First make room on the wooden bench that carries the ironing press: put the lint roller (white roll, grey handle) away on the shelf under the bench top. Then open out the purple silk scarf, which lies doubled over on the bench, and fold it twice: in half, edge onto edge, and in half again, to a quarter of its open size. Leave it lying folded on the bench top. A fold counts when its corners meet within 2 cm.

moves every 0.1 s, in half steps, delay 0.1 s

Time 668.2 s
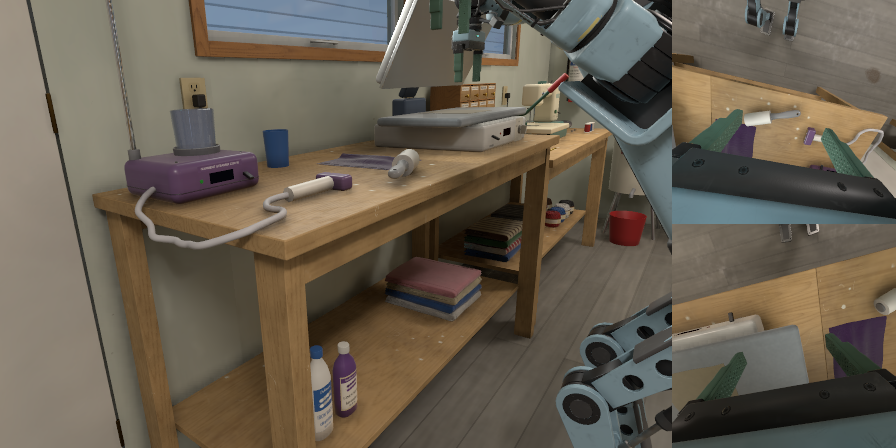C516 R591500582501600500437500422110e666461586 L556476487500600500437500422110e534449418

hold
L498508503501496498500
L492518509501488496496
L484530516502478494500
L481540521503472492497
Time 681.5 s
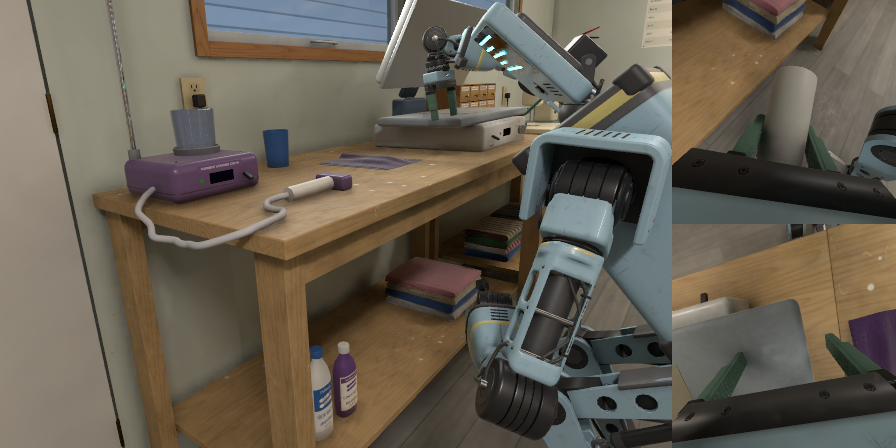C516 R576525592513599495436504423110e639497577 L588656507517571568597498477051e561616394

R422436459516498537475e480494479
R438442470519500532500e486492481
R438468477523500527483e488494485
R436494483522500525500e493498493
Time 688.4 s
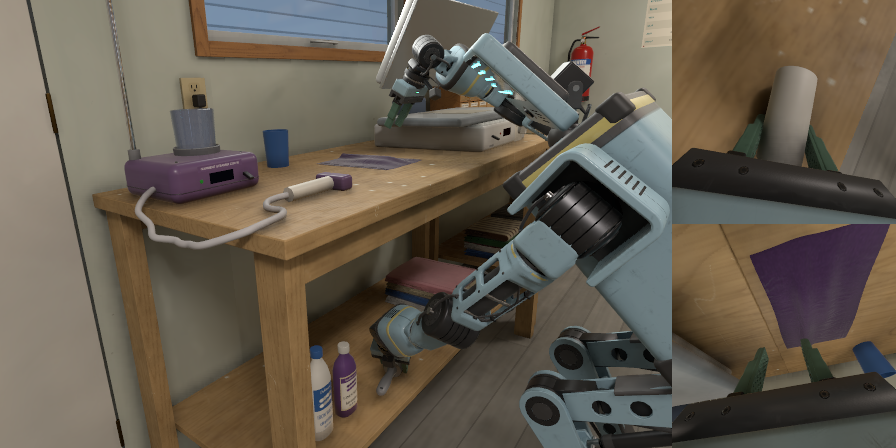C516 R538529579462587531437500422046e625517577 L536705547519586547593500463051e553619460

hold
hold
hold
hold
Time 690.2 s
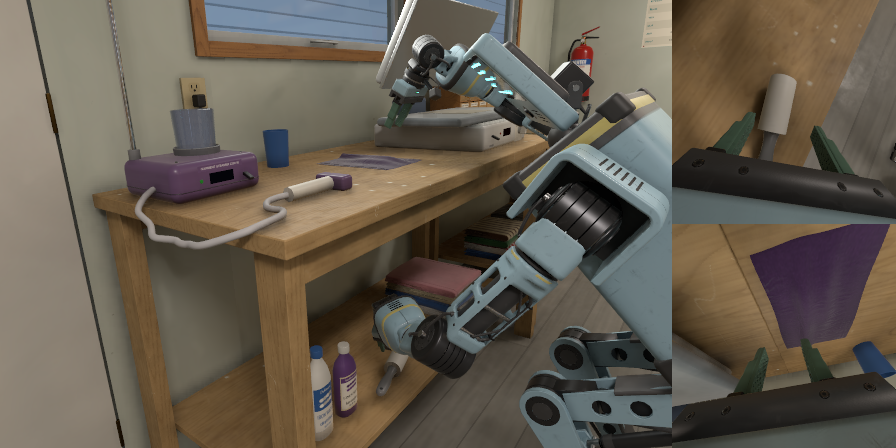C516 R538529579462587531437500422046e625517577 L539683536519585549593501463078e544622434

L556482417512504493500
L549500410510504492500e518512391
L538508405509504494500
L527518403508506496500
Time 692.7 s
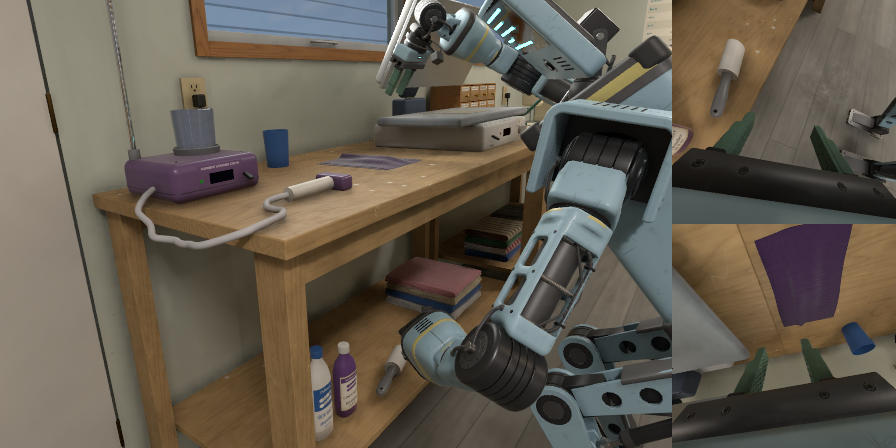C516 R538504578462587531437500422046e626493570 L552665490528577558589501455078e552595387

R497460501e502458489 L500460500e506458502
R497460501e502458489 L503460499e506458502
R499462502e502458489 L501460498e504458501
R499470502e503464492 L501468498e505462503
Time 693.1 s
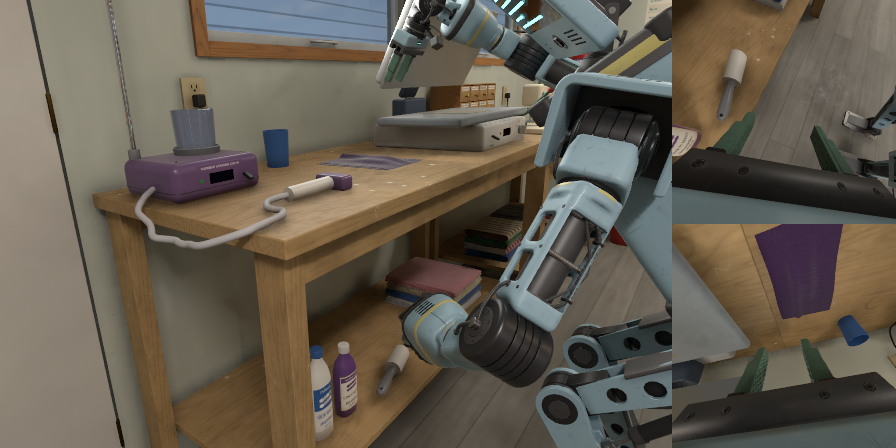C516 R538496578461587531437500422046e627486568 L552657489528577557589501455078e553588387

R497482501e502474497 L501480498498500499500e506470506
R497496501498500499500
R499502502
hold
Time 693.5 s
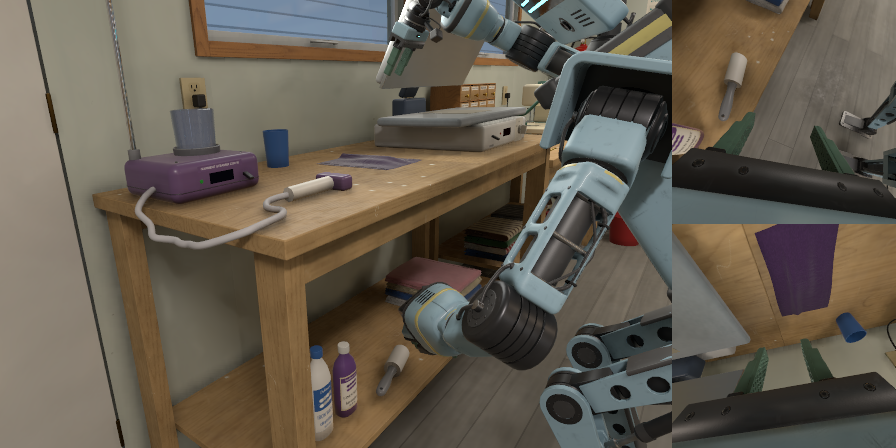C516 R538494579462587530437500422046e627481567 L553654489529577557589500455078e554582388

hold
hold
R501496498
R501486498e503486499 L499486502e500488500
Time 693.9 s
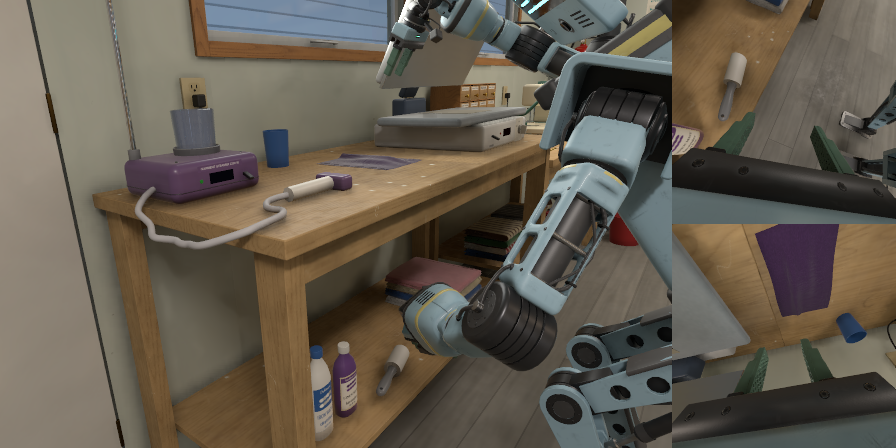C516 R538494579462587530437500422046e627481567 L553654489529577557589500455078e554582388

R501468498502500501500e503470495 L498468503502500501500e502472501
R503450499e504456491 L497454501e501460498
R503446499e501452484 L500450500e499456497
R500448500e500452483 L500448500e499456497
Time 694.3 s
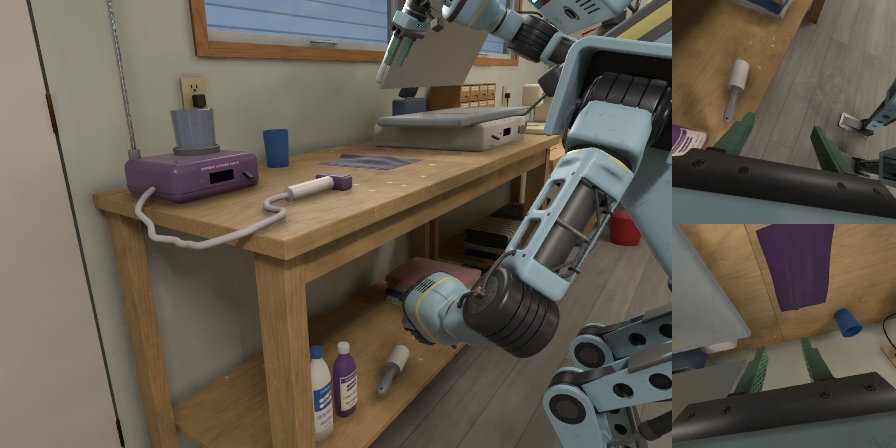C516 R538485578461587531437500422046e627475565 L552646489528577558589501455078e554577388

R497456501e498456484 L500454500e500458500
R497462501e500460490 L501462498e502460501
R499476502e503468499 L502474497e505464503
R499492502e505482503 L504490498
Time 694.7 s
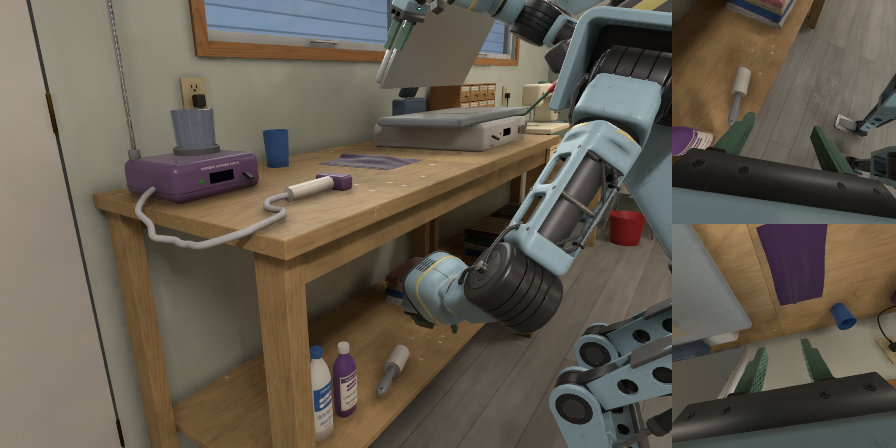C516 R538476578462587531437500422046e627465562 L552636489528577557589501455078e554567388

Re501498503 L503500499498500499500
R499502502
hold
hold
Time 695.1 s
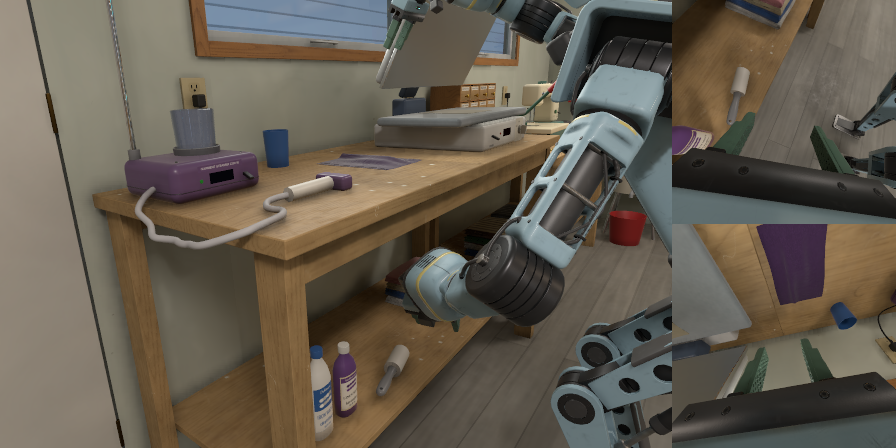C516 R537476579462587531437500422046e627464563 L553636489529577557589500455078e555565388

R491518503
R478542507501500503500
R466568511502500504500
R459582514504500505500
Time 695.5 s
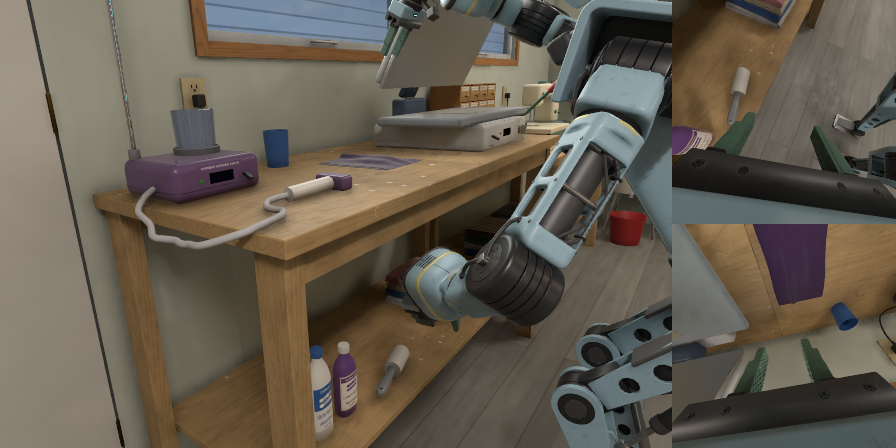C516 R534482580461586531437500422046e626466563 L553636489529577557589500455078e555565388

R454592515506500506500
R452594514506500506500
R454596515506500506500
R454594515506500506500
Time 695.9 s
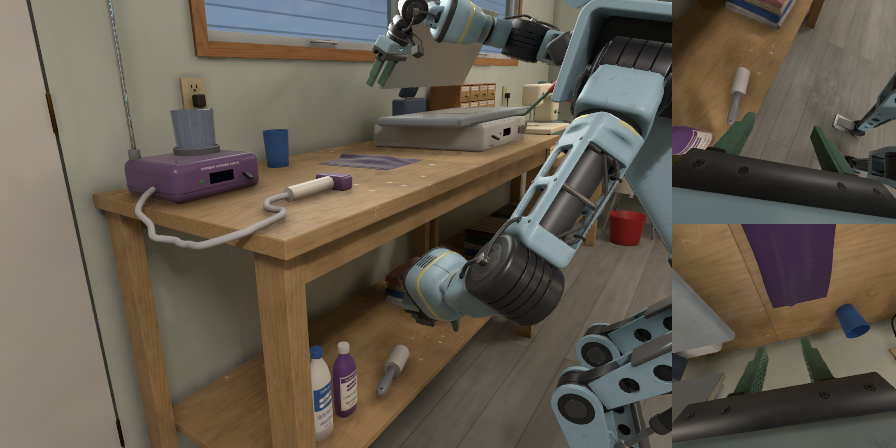C516 R525502583457584535437500422046e623476565 L553636489529577557589500455078e555565388

R454596515506500506500
R452594514504500508500
R457592514504500505500
R462586513504500505500
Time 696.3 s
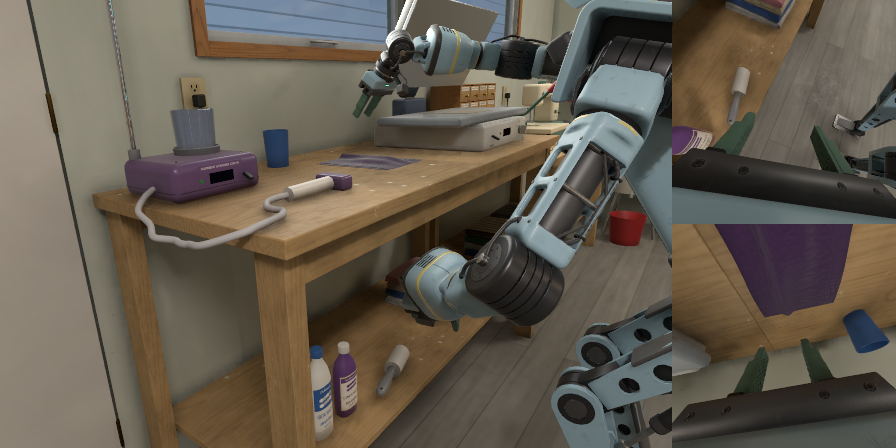C516 R513526586454580538437500422046e615490562 L553636489529577557589500455078e555565388

R471580511
R478574512 L500500500
R484564509
R487552505
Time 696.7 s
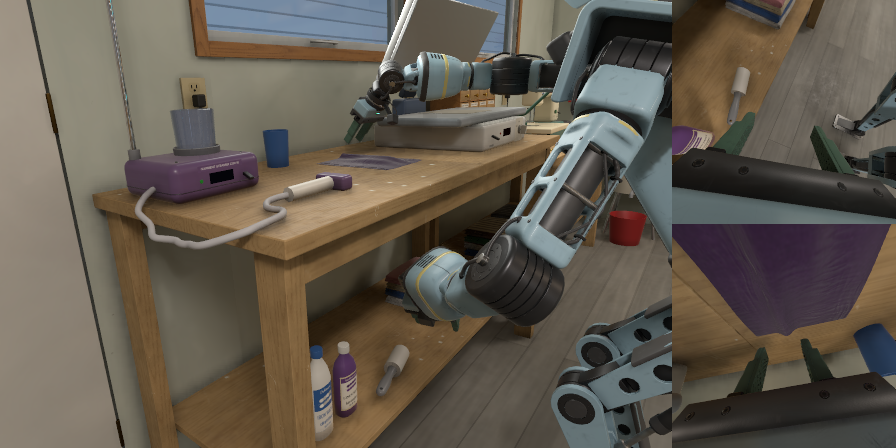C516 R509541588453579538437500422046e612498557 L553636489529577557589500455078e555565388

R493528503
hold
hold
hold
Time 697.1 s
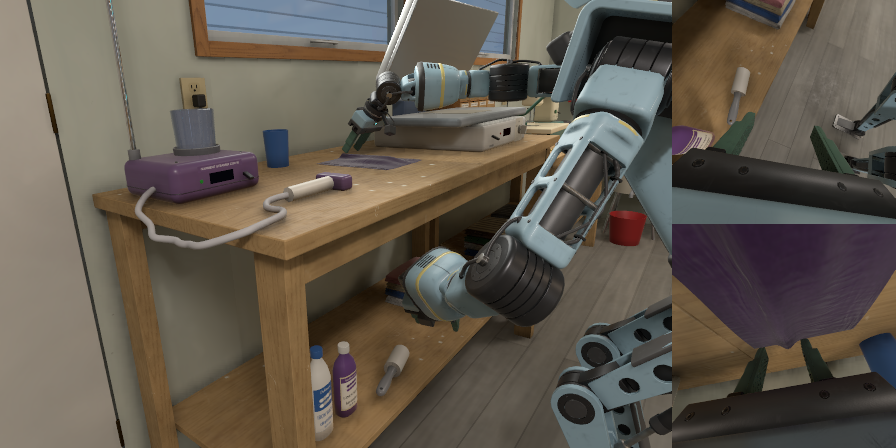C516 R507546589452579538437500422046e609501554 L553636489529577557589500455078e555565388

hold
hold
hold
R498498499
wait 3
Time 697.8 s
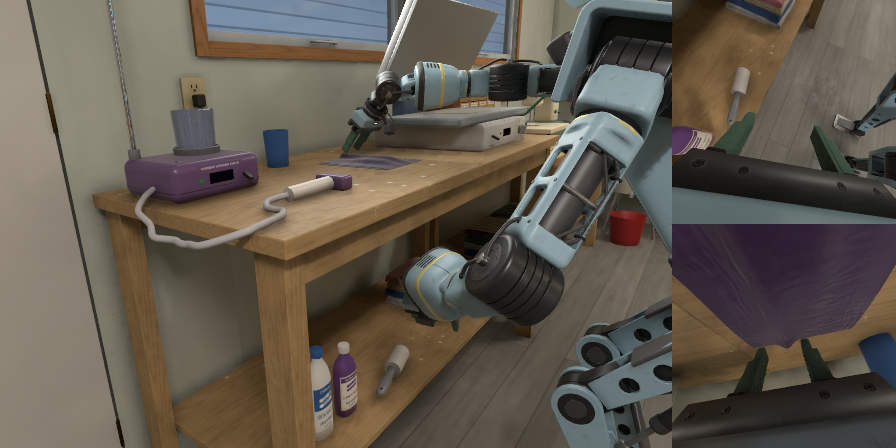C516 R507546588452579538437500422046e609501554 L553636489529577557589500455078e555565388

hold
R500504500
R498510499
R497512498
R498510496
R499508497
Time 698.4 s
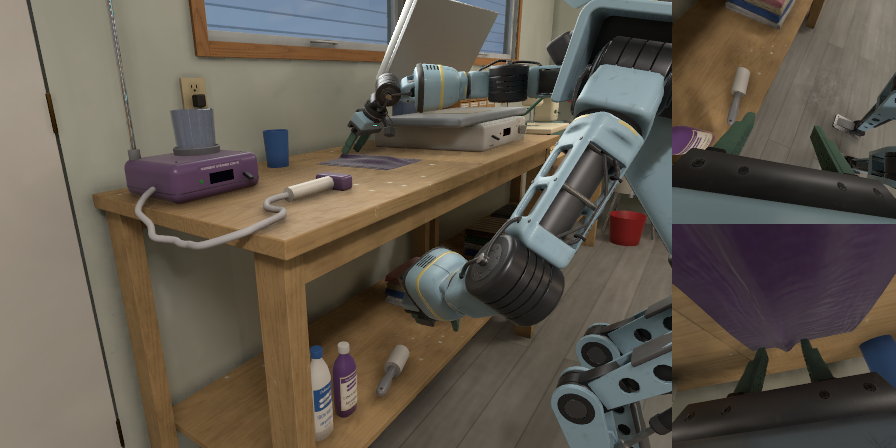C516 R507548588453579538437500422046e609502553 L553636489529577557589500455078e555565388

R498510499
R498510499
R498510499
R500510500
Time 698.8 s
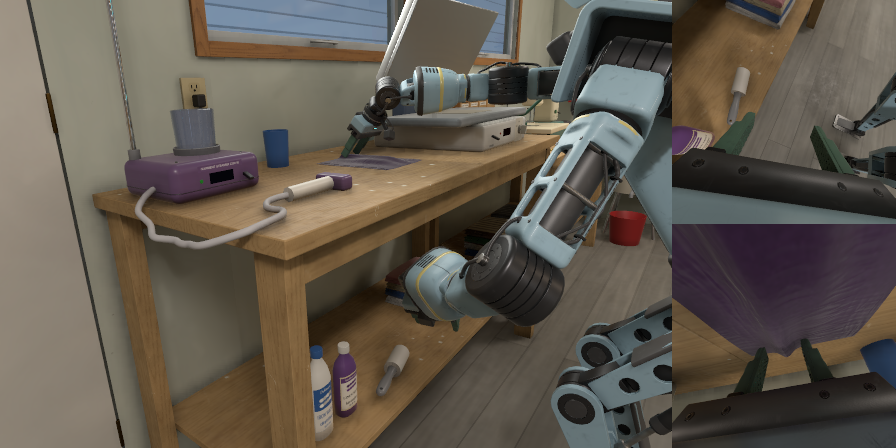C516 R507550588452579538437500422046e608503552 L553636489529577557589500455078e555565388

R500512500
R500512500
R500500500
hold
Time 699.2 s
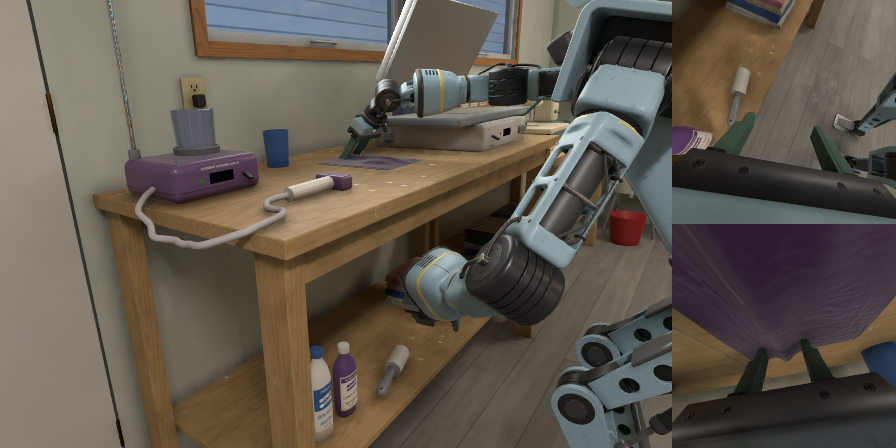C516 R507551588452579539437500422046e608504552 L553636489529577557589500455078e555565388

hold
hold
hold
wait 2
R500500500500500500490
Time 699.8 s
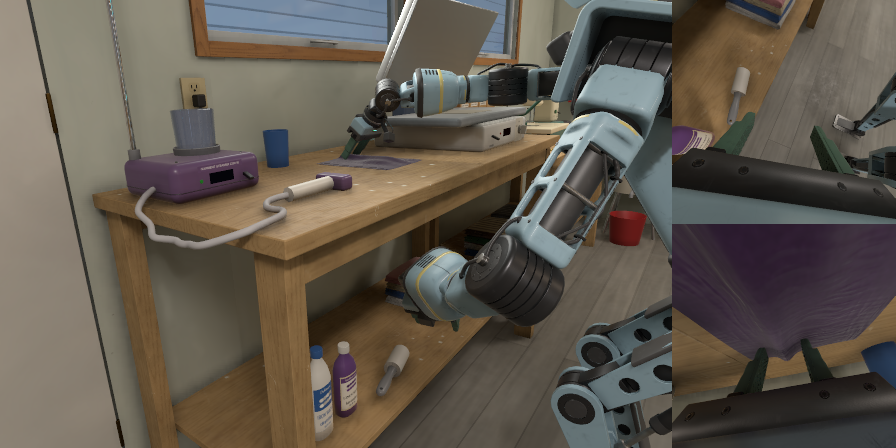C516 R507551588452579538437500422046e608504552 L553636489529577557589500455078e555565388

R500502500500500500490
R500502500500500500490
R499504502
hold
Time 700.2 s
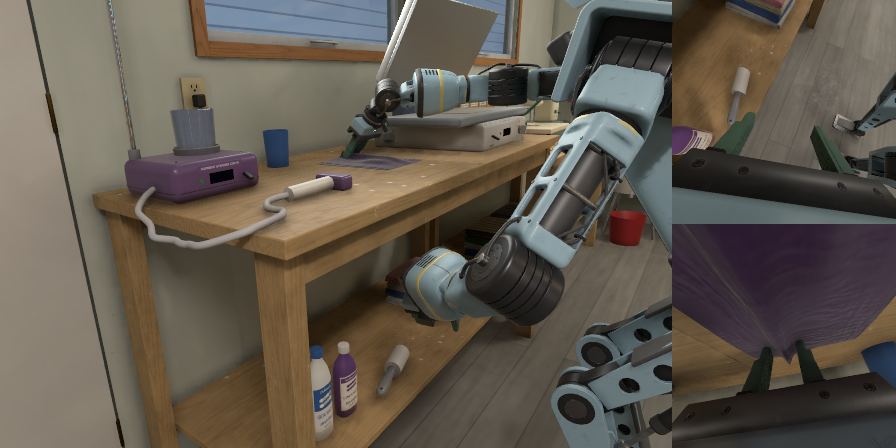C516 R507551588452579539437500422033e608504552 L553636489529577557589500455078e555565388

hold
R500504500500500500490
hold
hold
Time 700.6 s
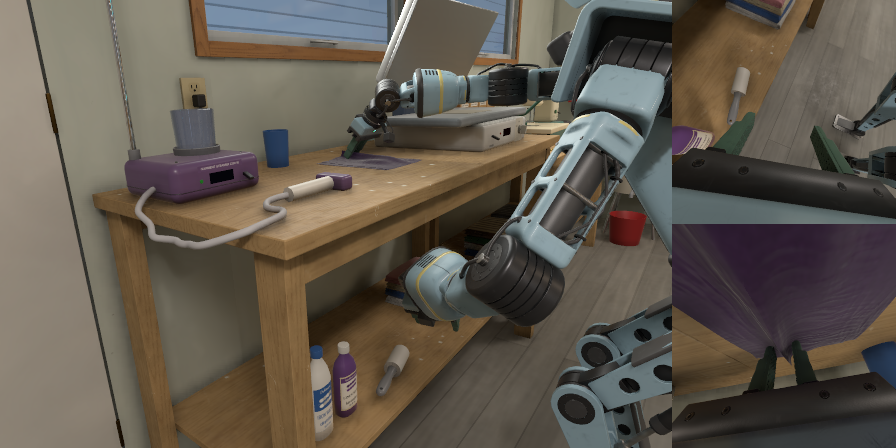C516 R507551588452579539437500422023e608504552 L553636489529577557589500455078e555565388

hold
R499504502500500500490
hold
R500504500500500500497
R500506500
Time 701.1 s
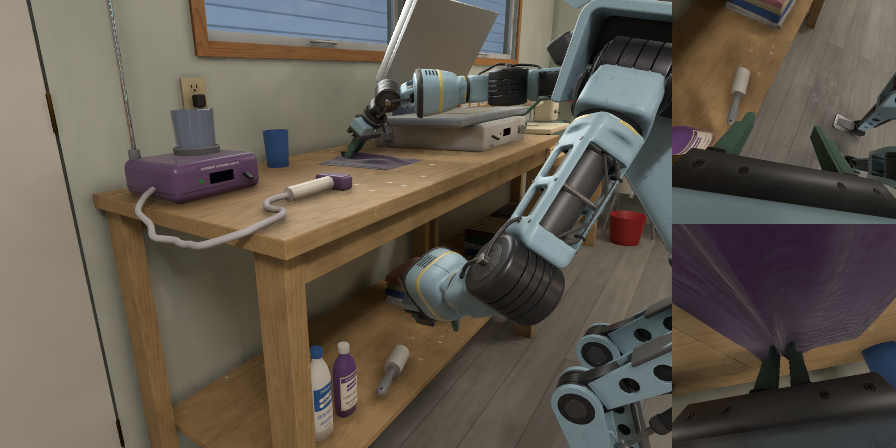C516 R506551588452579539437500422011e608504552 L553636489529577557589500455078e555565388

R500506500498500499495
R500506500498500499495
hold
hold
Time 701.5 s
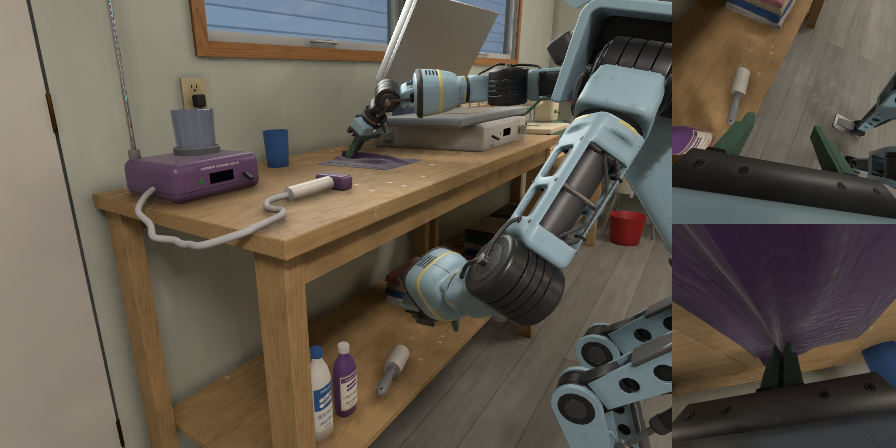C516 R506551588452579539437500422003e608504551 L553636489529577557589500455078e555565388

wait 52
R500508500500498500497
hold
hold
R500508500498500499504
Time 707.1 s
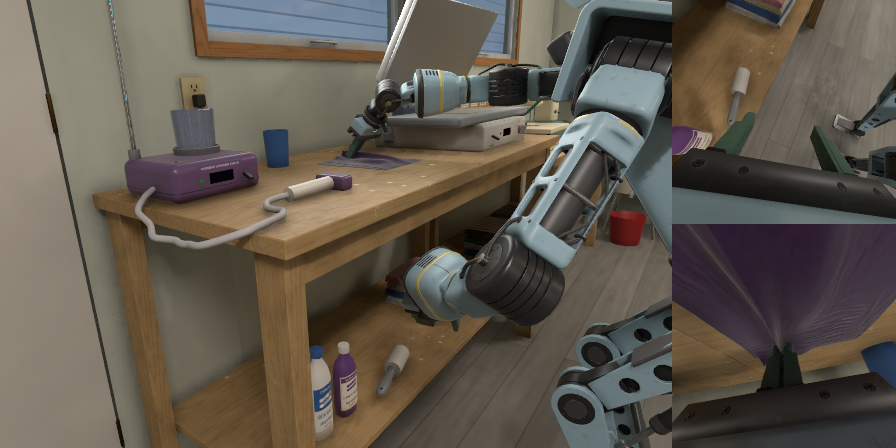C516 R506551588451579539437500422003e609504552 L553636489529577557589500455078e555565388

hold
hold
hold
hold
R505482496
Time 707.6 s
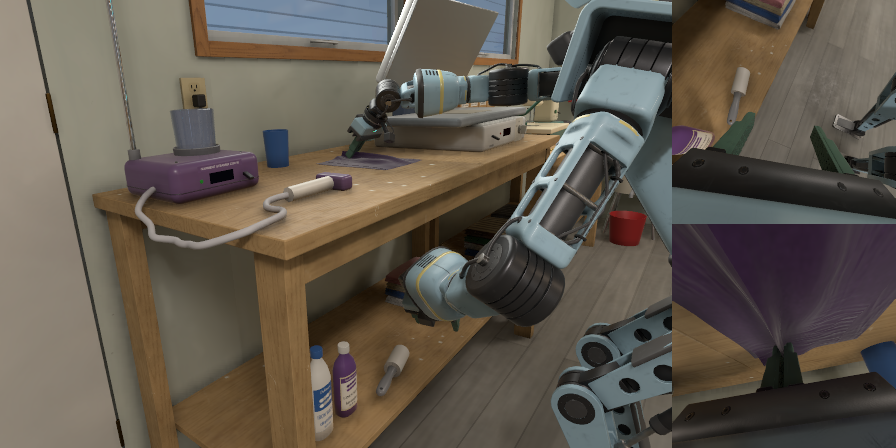C516 R506551588452579538438499422003e609504552 L553636489529577557589500455078e555565388

R511456491501502498500
R519426486501502498500
R525412478499500497500
R533408472496500495500
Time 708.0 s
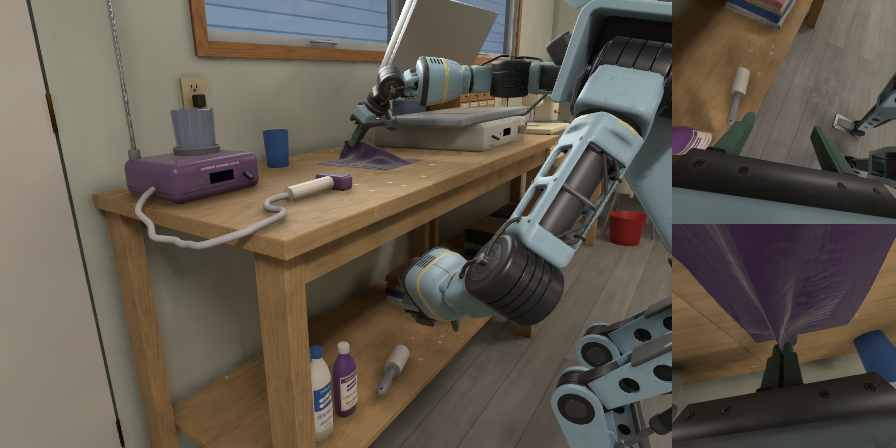C516 R510537585453579539437500422003e613496559 L553636489529577557589500455078e555565388

R545414463493500493500
R554420457491500489500
R561428452488500485500
R566436446487500484500
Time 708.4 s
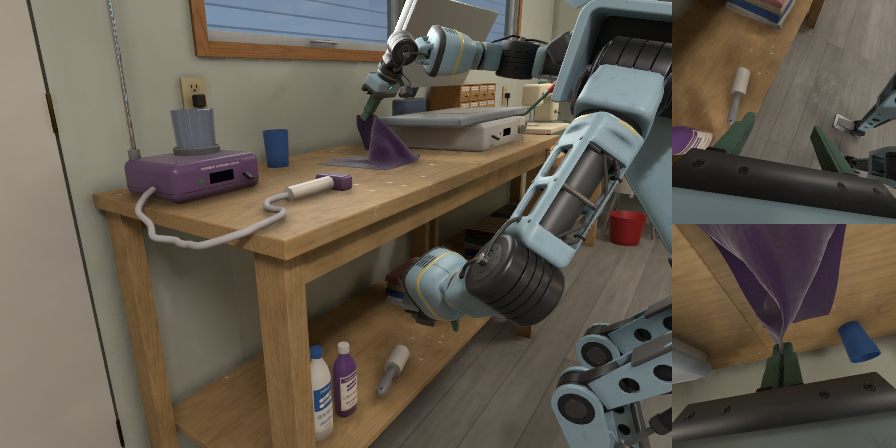C516 R519521577458584535437500422003e618487564 L553636489529577557589500455078e555565388

R571446442487500484500
R577458436485500483500
R582472432485500483500
R583490431486500481500
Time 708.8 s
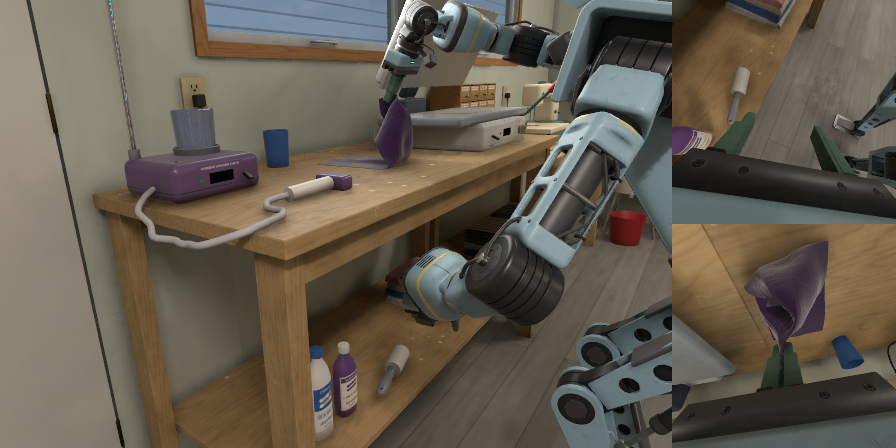C516 R535510565467591527437500422003e624479569 L553636489529577557589500455078e555565388

R586506430485500480500
R584522429483500482500
R583532431485500483500
R581538434485500483500
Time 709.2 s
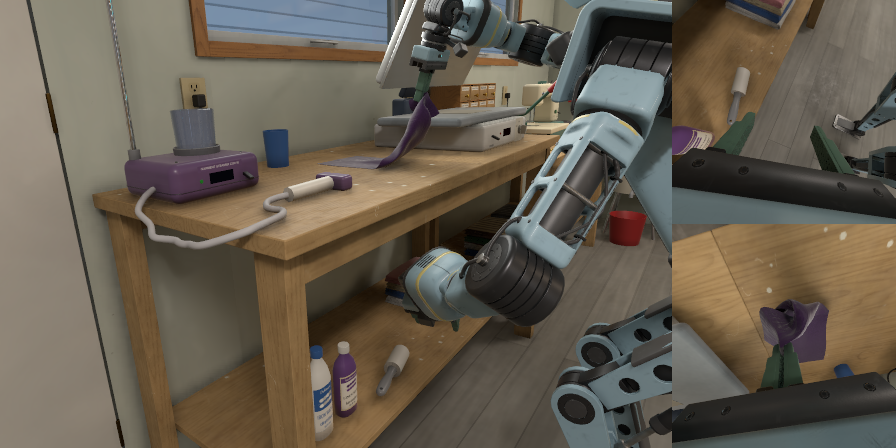C516 R554512550479596517437500422003e630478574 L553636489529577557589500455078e555565388

R577542436485500483500
R572546440487500484500
R568548442487500484500
R563552446487502484500
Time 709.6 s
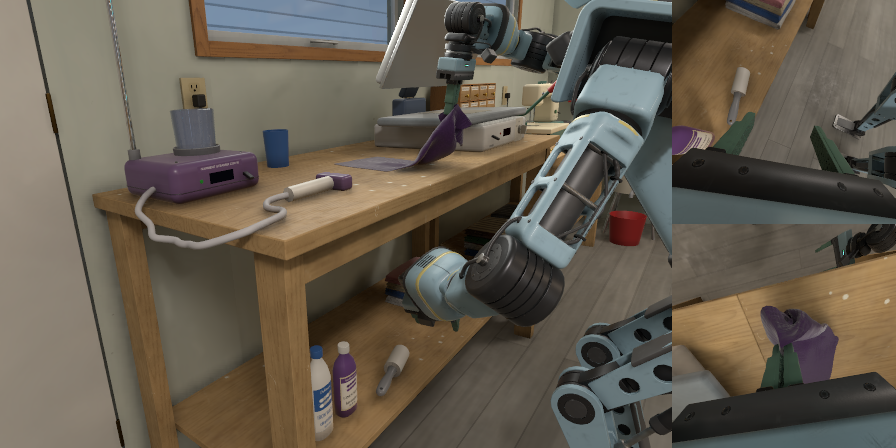C516 R572522535492599508437501422003e634484579 L553636489529577557589500455078e555565388

R557552452487502484500
R551554457487500487500e504528508
R546556461487500487500
R544556464487500487500
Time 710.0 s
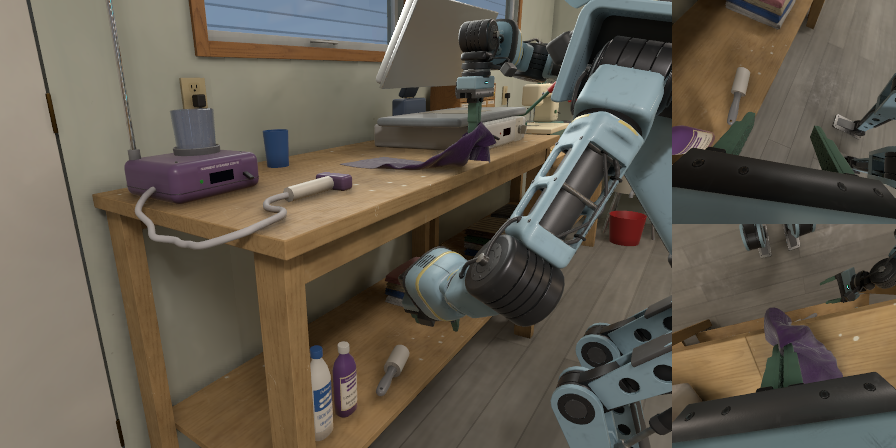C516 R583534526502600499437500423003e635491581 L552636489529577557589500455078e555565388

R540556466490500486500
R533548472491500489500
R527536477491500492500
R516520487496500495500
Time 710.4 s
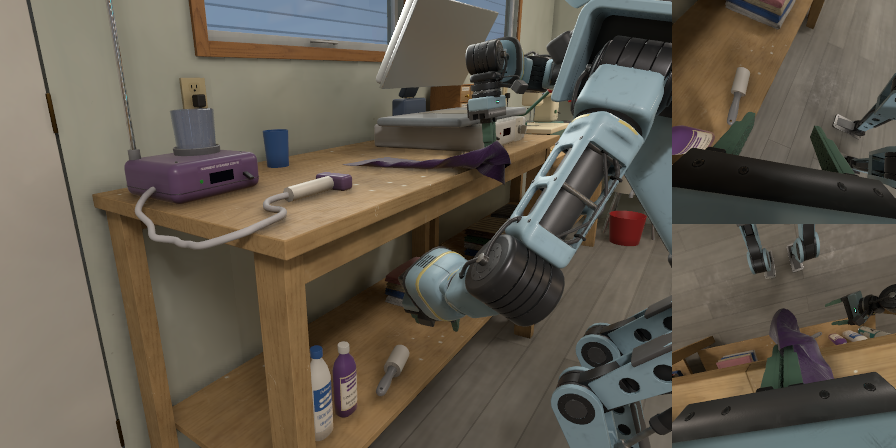C516 R590543520510599492437500422003e635497581 L553636489529577557589500455078e555565388

hold
hold
hold
hold
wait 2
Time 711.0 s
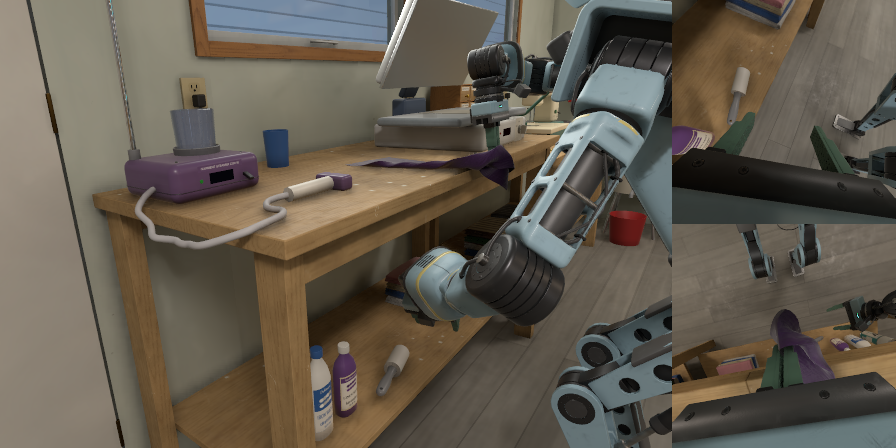C516 R592545519511599492437501422003e635499581 L553636489529577557589500455078e555565388

R500500500500500500537
hold
hold
hold
hold
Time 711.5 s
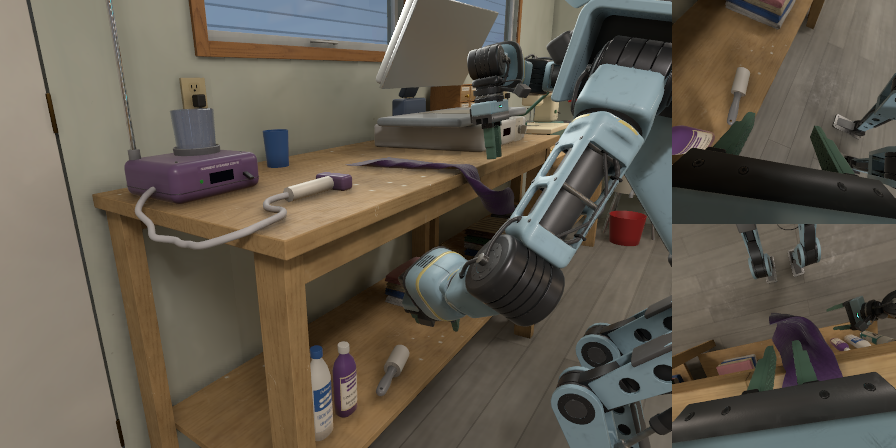C516 R592545519511599492437501422031e635499581 L553636489529577557589500455078e555565388

hold
hold
hold
hold
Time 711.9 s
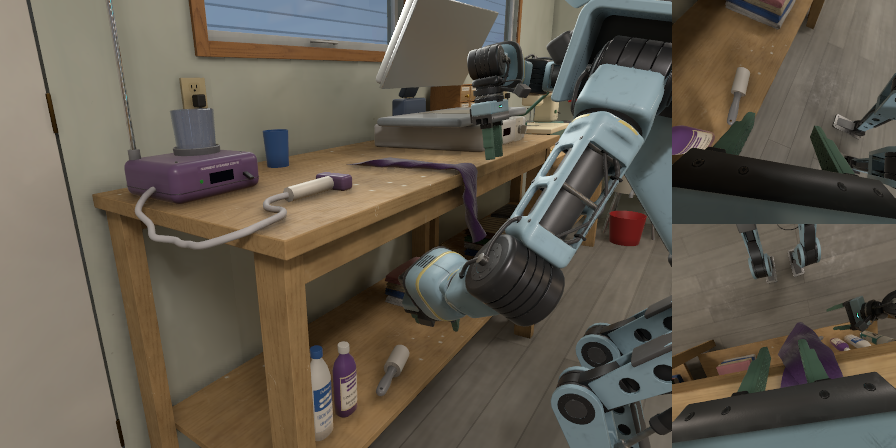C516 R592545519511599492437501422040e635499581 L553636489529577557589500455078e555565388

hold
hold
hold
hold
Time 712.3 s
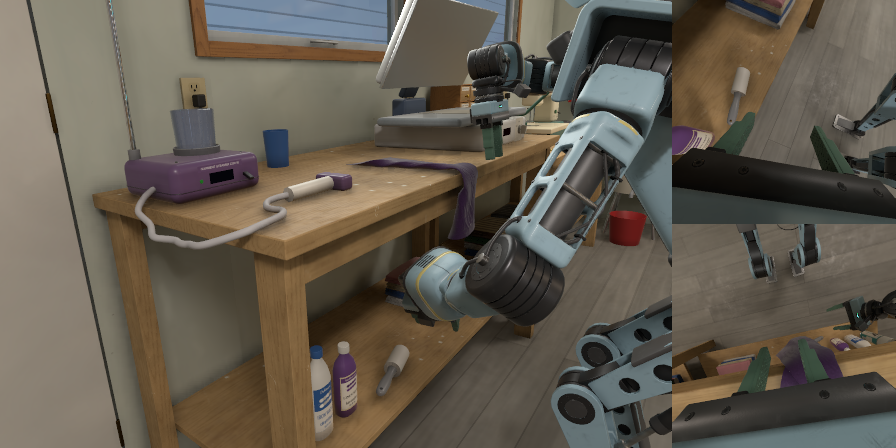C516 R592545519511599492437501422040e635499581 L553636489529577557589500455078e555565388

hold
hold
hold
R498478503501508503500
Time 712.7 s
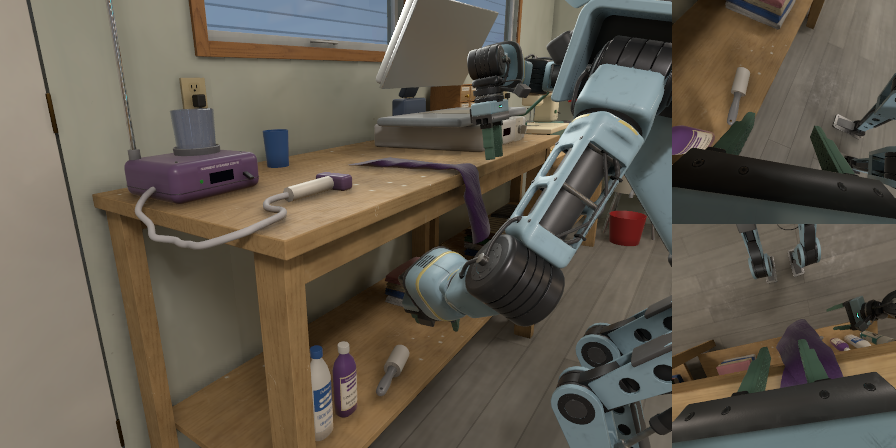C516 R592545519511599492437501422040e635499581 L553636489529577557589500455078e555565388

R494454506502518504500
R491442506504526505500
R488446507501532506500e509458501
R486464510498534503500e511470502
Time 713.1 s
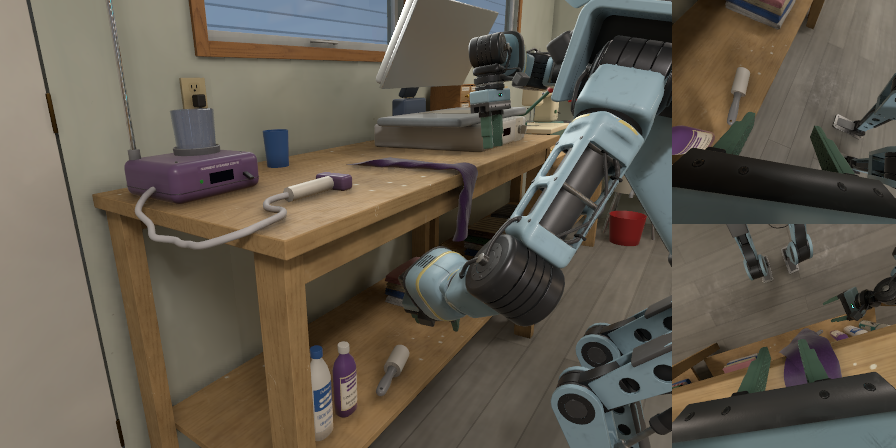C516 R590535520507599492426500433040e637492582 L553636489529577557589500455078e555565388

R482484512494536501503e509490504
R481498511493536500500e508504506
R481504511493536500500
R481504511493536500500
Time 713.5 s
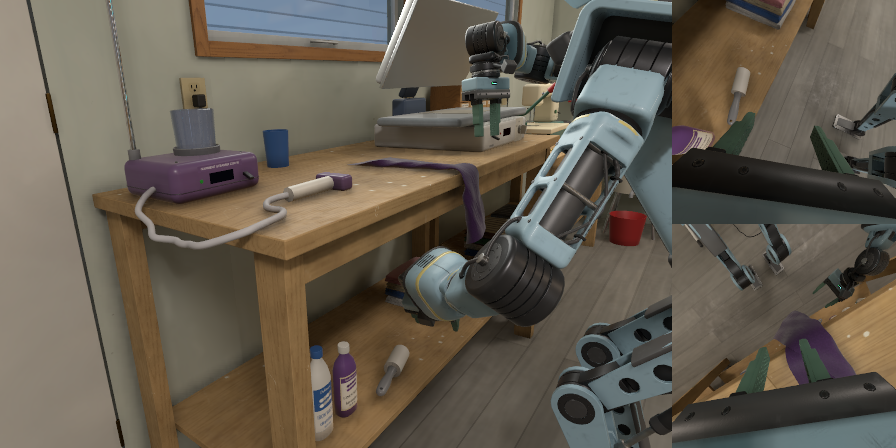C516 R587532522504599487412497452043e638491583 L552636489529577557589500455078e555565388

R481504511493536500500
R481504511493536500500
R481504511493534500500
R481504511493534500503
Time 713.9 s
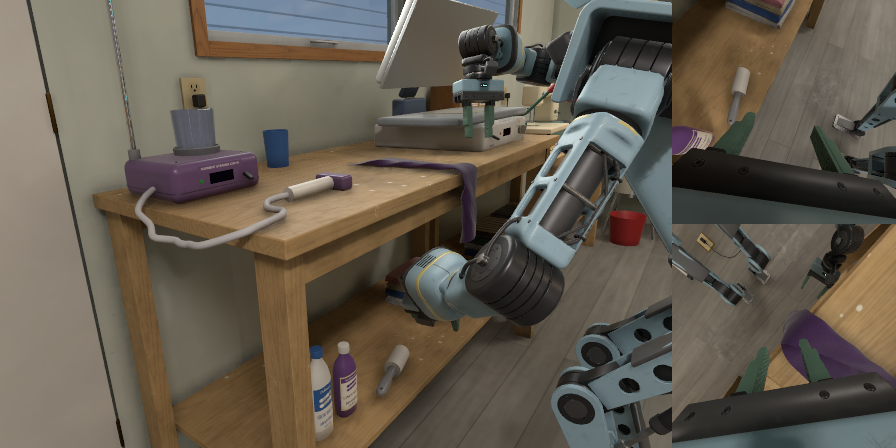C516 R582533525499598481402496481043e640493584 L553636489529577557589500455078e555565388

R481504511493536500500
R481502511493536500500
R479502513493536500500
R479504513493536500500
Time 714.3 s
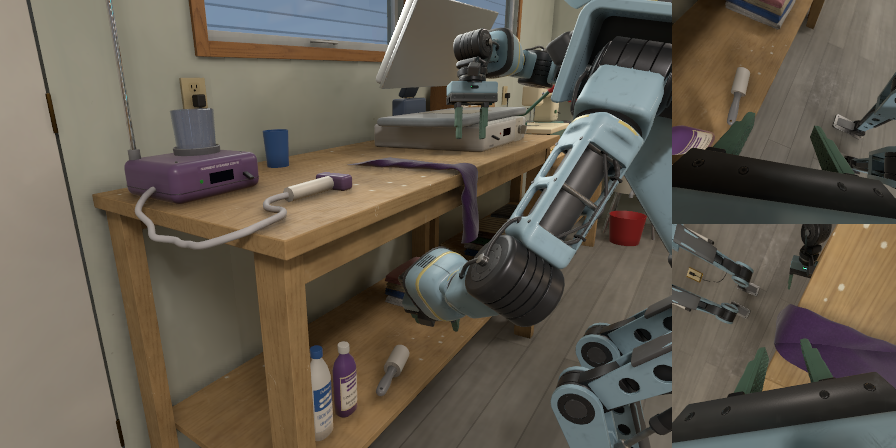C516 R578534527494597476400496508046e642494585 L553636489529577557589500455078e555565388

R479504513492536502500
R481502511492536502503e513496506
R481502511493536500500e511494505
R479502513493536500500e503502502
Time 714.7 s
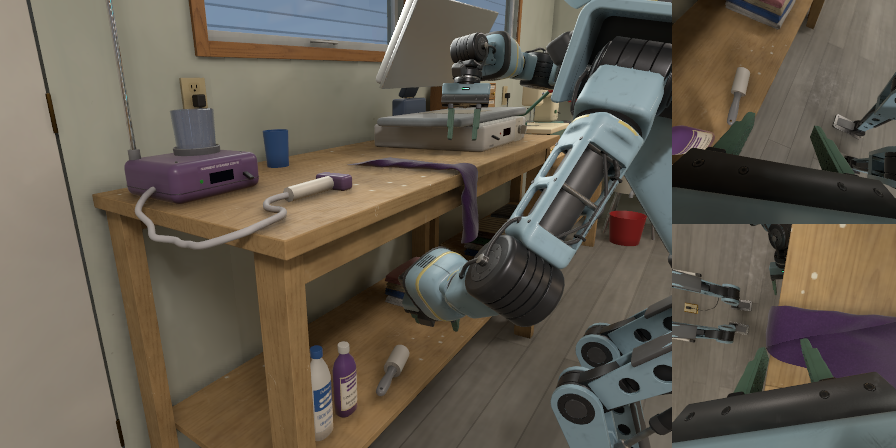C516 R574534529488596474405496532049e644494586 L553636489529577557589500455078e555565388

R479504513494534501500e503506502
R482504512494530501500e503504502
R486500510494526501500e506496502
R491504506496518499500e500502500
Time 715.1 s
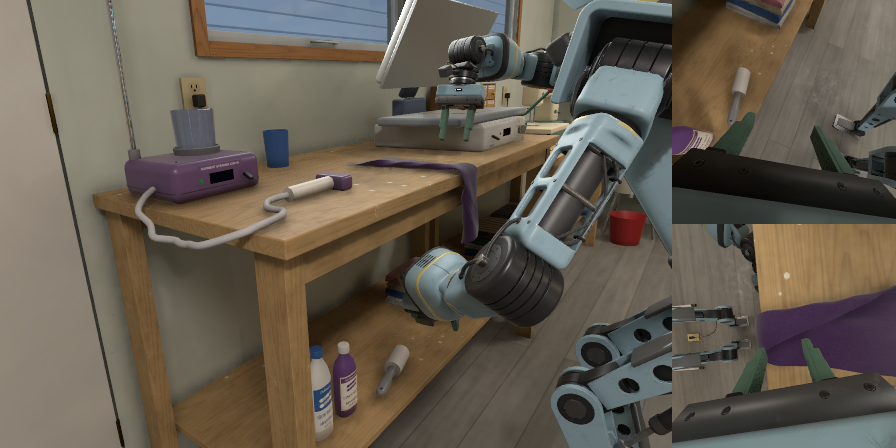C516 R569535532480594473418499557049e645495587 L553636489529577557589500455078e555565388

R492498504497512501500
hold
R499496502
hold
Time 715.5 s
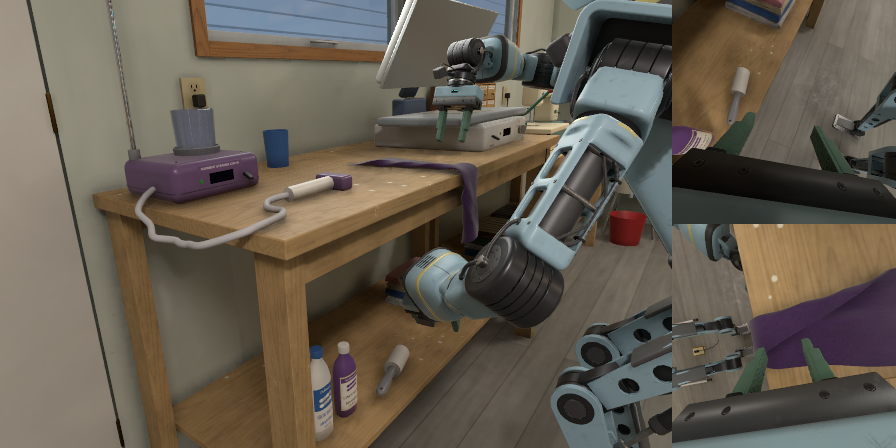C516 R568535533478594473422500563049e645495587 L553636489529577557589500455078e555565388

hold
R491500506506492499503
R484500513511484498506
R475498519515476496500
